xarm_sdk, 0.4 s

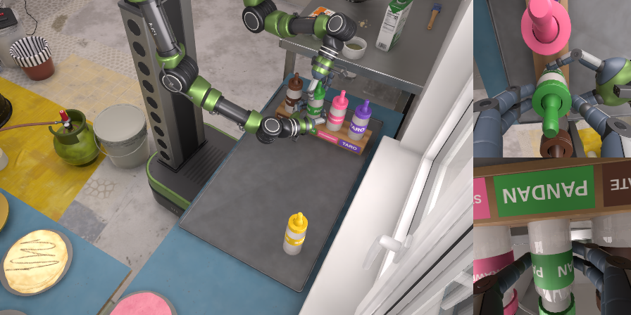R 517 94 98, -7 97 -21, -100 -7 0, 48, tips 0 -33 145, 12 33 146, -12 32 146. L 516 99 173, 0 0 -100, -9 -100 0, 48, tips 0 33 145, 12 -32 146, -12 -33 147. Base. Camera 892 -894 1137, -36 49 -79, 81 59 -1
right.set_servo_cartesian([517.3, 94.1, 98.4, 180.0, 77.8, -85.8])
right.set_gripper_position(325)
right.move_thumb(0.0, -33.1, 145.1)
right.move_index(11.5, 32.6, 146.3)
right.move_middle(-11.5, 31.9, 146.5)
left.set_servo_cartesian([516.3, 99.0, 173.3, -179.9, 0.1, -5.0])
left.set_gripper_position(327)
left.move_thumb(0.0, 33.1, 145.0)
left.move_index(11.5, -32.3, 146.5)
left.move_middle(-11.5, -32.8, 146.7)
base.move(0.0, 0.0, 0.0)

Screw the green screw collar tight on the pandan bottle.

right.set_servo_cartesian([516.7, 94.0, 98.5, 180.2, 77.9, -85.5])
right.set_gripper_position(224)
right.move_thumb(0.0, -10.6, 139.5)
right.move_index(11.5, 14.4, 142.3)
right.move_middle(-11.5, 13.4, 141.8)
left.set_servo_cartesian([515.8, 98.8, 173.4, -180.1, 0.0, 43.5])
left.set_gripper_position(361)
left.move_thumb(0.0, 35.3, 144.6)
left.move_index(11.5, -34.3, 146.1)
left.move_middle(-11.5, -34.7, 146.3)
base.move(0.0, 0.2, 0.0)
